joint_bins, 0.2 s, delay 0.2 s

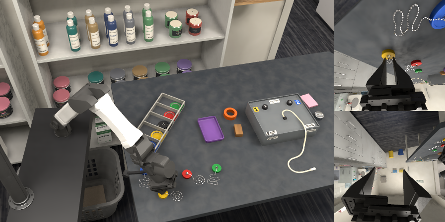R joints -38 -54 147 35 56 -15, 272 -354 188, 85 5 -52, 2 99 14, 75. L joints 36 36 93 24 102 21, 460 33 30, 49 -10 -87, 21 98 0, 18. Camera 415 -623 1254, 5 65 -76, 100 -4 3

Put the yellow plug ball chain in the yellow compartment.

128 128 128 128 128 128 255 128 128 128 127 127 128 0
